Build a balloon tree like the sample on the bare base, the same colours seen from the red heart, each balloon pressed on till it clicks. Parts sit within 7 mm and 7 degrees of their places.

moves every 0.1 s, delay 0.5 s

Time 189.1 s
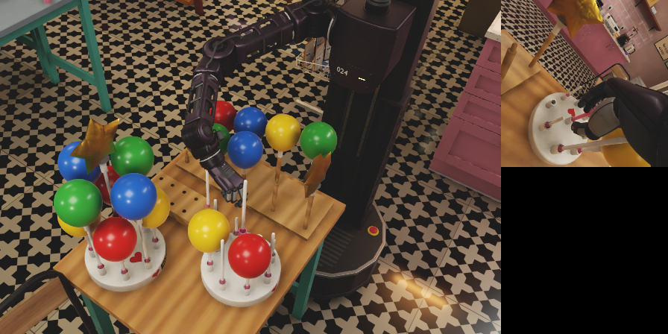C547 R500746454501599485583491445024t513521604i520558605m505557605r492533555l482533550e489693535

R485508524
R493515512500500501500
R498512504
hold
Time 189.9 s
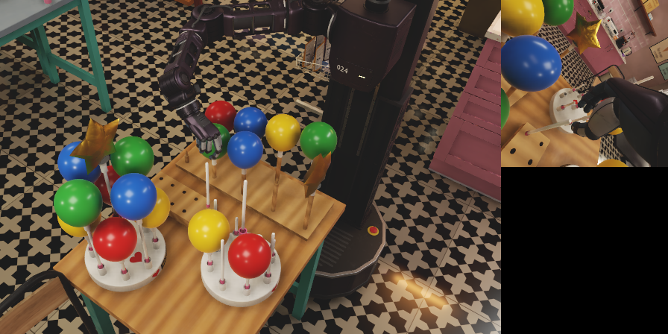C547 R483733479497598481583492445024t513521604i520558605m505557605r492533555l482533550e480686561

R501524495t500504500i500495500m500496500
R500517496t500503500i500495500m500496500
R501509498t500503500i500495500m500496500
Rt500503500i500495500m500496500
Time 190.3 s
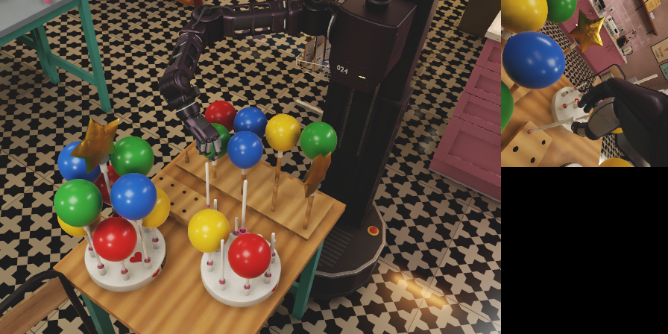C547 R482734479497598481583492445024t513521604i520558605m505557605r492533555l482533550e480687561

Rt500503500m500496500
Rt500503500i500498500
Rt500503500
Ri500498499l500500499
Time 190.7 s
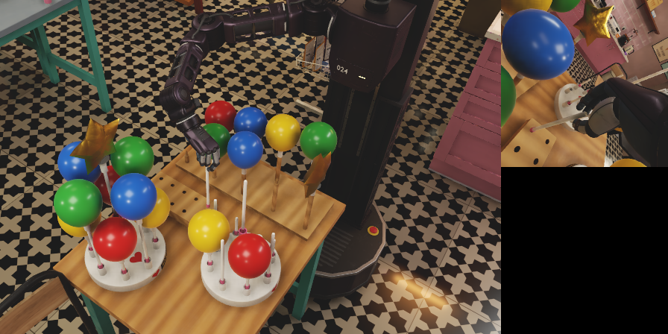C547 R482743477497598481583492445014t513525604i520552605m505552605r492533555l482533550e481691558

Rt500503499i500497499m500498499r500500498l500500498
Rt500501500i500499500m500499500r500501500l500499500
Rt500503499i500498499m500499499r500501499l500500499
Rr500501498l500500499
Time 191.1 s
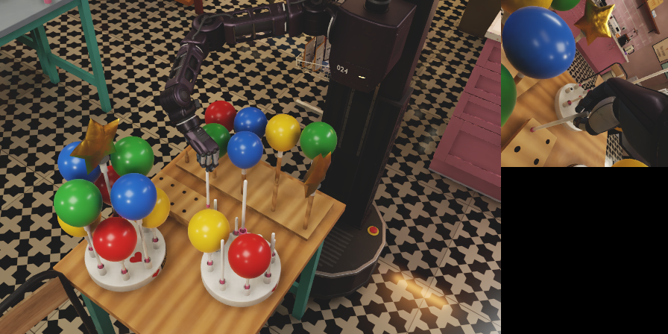C547 R482744477497598481583492445006t513529604i520547605m505548605r492533555l482533550e481691558

R501498501m500499499
R502491501i499499500r500500498l500500498
R502482500r500500498
R501473500l500501499
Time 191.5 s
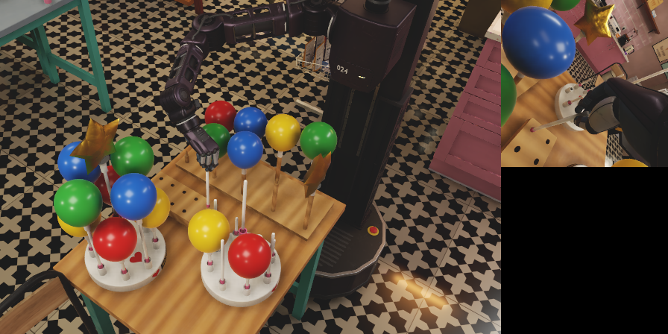C547 R482744477497598481583492445003t513530604i520546605m505547605r492534555l482533549e481691558

R501470500l500501499
R501479500
R502492500
hold
